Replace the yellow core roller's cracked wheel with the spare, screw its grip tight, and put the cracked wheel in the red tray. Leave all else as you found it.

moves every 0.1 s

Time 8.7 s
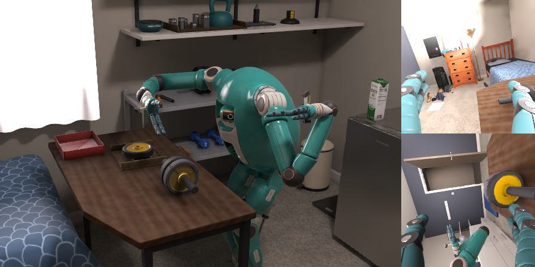C520 R457656721541518410499598520126t500425646i512574647m488574647e443648848 L576630653413494452452528583126t500575645i512426647m488426647e594697664

R498516507504498509500
R498511505503499506500
R499506502501499503500
hold
hold
hold
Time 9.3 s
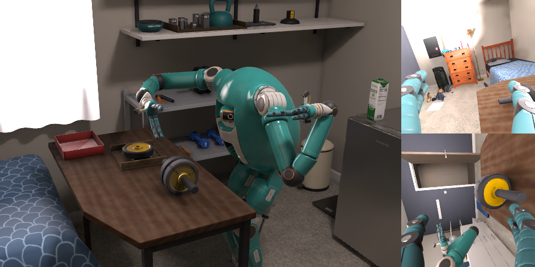C520 R456661723541526412489597523126t500425646i512574647m488574647e443647849 L576630653413494452452528583126t500575645i512426647m488426647e594697665

R500504500t500508500i500492500m500492500 L493503500501504500500e499507507
R500509500t500512500i500488500m500488500 L485506499501508500500e498513515
R500515500t500511500i500489500m500489500 L478509499502512499500e498517521
R500518500t500509499i500490499m500490499 L473511499502515499500e498518524
R500520500t500507500i500489500m500489500 L469513499503518499500e499517524
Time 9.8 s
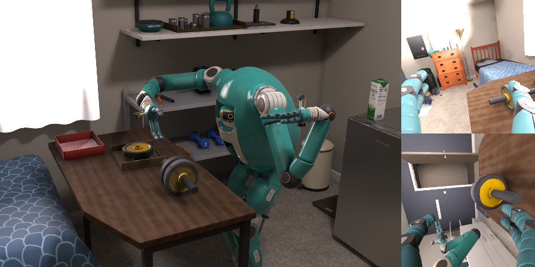C520 R456667723541525412489597523106t500438646i512561647m488561647e444651849 L567633653405496468468526591126t500575645i512426647m488426647e593704673

R500521500t500506500i500489500m500489500 L467514499503518499500e501514521
R500522501501501500500t500506500i500488500m500488500 L467513499503518499500e504510518
R500523501t500507500i500489500m500489500 L467513498503518499500e507507515
R500522500t500507500i500489500m500489500 L466514498503518498500e504503508
R500522500t500508500i500488500m500488500 L466515498503518498500e495501500
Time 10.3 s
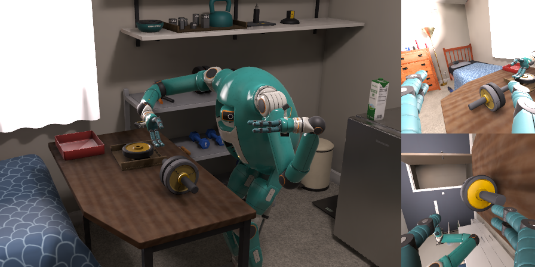C520 R456679724540526412490597524079t500448646i512544647m488544647e445658849 L548641654400500502502521598126t500575645i512426647m488426647e595709681

R500522500t500508500i500490500m500490500 L466514499503518498500e497499496
R500522500t500509500i500495500m500495500 L466513499503518497500e497497493
R501520500t500509500i500497500m500497500 L467513499503517497500e490496488
R500518500t500509500 L466513498503517497500e491494486
R500516501t500501499i500496499m500496499 L465514498503518497500e496491484
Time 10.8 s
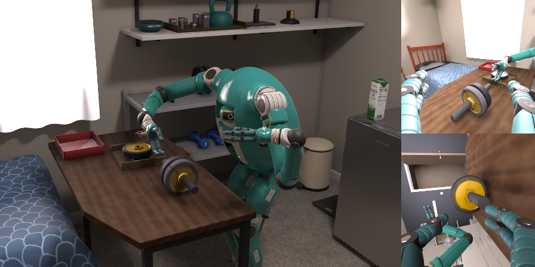C520 R456691724540526412490597524058t500460646i512535647m488535647e447665848 L529648654407503537537515592126t500575645i512426647m488426647e591707676

R500511500t500508498i500491498m500491498 L466514499502518497500
R500507500t500502500i500498500m500498500 L466514499502517496500e484490481
Rt500510499i500495500m500495500 L465513499502517496500e488486479
Rt500500501i500504501m500504501 L465513499503517496500e484484478
L466513499502517496500e476484480
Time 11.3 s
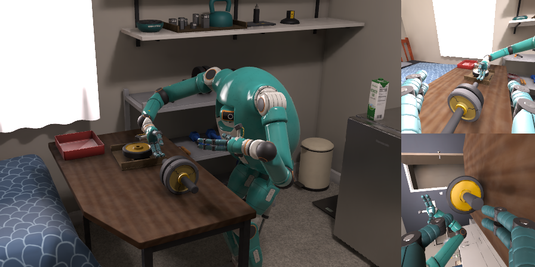C520 R456693724540526412489597524045t500468645i512530646m488530646e448667848 L511656655425506566567507574126t500575645i512426647m488426647e583700665

L467513499502517496500e478481478
L468512499502516496500e479480479
L475511499501512496500e479485485
Ri500501500m500501500 L481507500500509497500e483487489
L490503500e493492493
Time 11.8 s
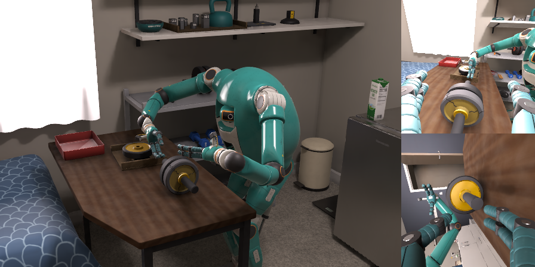C520 R456694724540526412490597524051t500465646i512533647m488533647e448667848 L496662655447508584585500553126t500575645i512426647m488426647e571691656

L497501500e500497498
hold
L500500500500500500500
L500500500
R500501499
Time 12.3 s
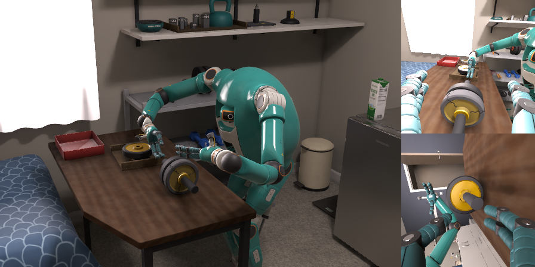C520 R456694724540526412490597524052t500465646i512534647m488534647e448667848 L495662655447509585585500553126t500575645i512426647m488426647e571690655

R501506495501500501500
R503512490
R506515484
R508516479t500504500i500496500m500496500
R511513475499501500500t500506499
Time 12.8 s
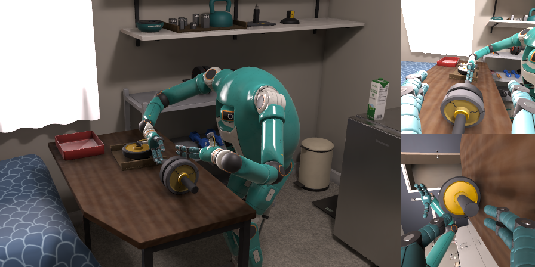C520 R458699718540527412489596525052t500465646i512534647m488534647e448671841 L495662655447509585585500553126t500575645i512426647m488426647e571690655

R514510471497501499500t500503500i500497500m500497500
R516506469496501498500t500506499i500495499m500495499
R515504470495501498500t500500501i500499500m500499500
R514502473495501498500t500499500
R512502478496501498500t500503500i500497500m500497500
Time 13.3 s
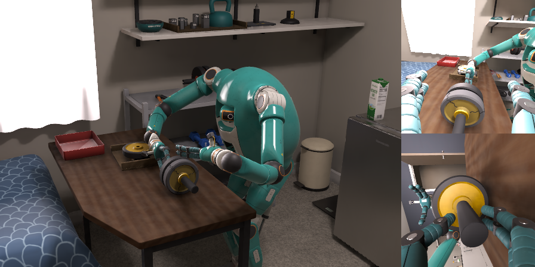C520 R466703701540519410492598517042t500470646i512529646m488529646e452681827 L495662655447509585585500553126t500575645i512426647m488426647e571690655

R509502484496501499500t500512500i500488500m500488500
R506502489497501499500
R502501494t500512500i500488500m500488500
R501501498t500502499i500501500m500501500
Rt500511494i500496497m500495497
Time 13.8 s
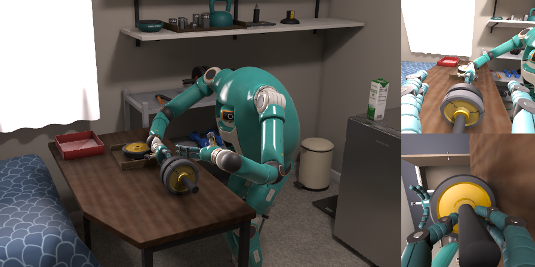C520 R468703696539514409494599513025t500477647i512519647m488520647e454685823 L495662655447509585585500553126t500575645i512426647m488426647e571690655

Rt500521490i500489494m500488494
Rt500524489i500486494m500485494
Rt500525489i500484494m500483493
R500500501i500485495m500483494
R500491502502500500500
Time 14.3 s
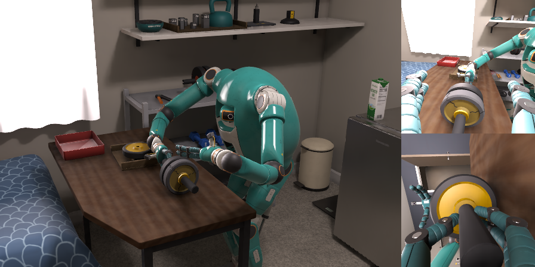C520 R469703695539515409494599513022t500479644i512518645m488519646e454685823 L495662655447509585585500553126t500575645i512426647m488426647e571690655

R500479502504499501500t500524490
R498468502506499503500
R498462502509499504500
R497464504512499505500
R496466505513498506500 Lt500496500i500504500m500504500
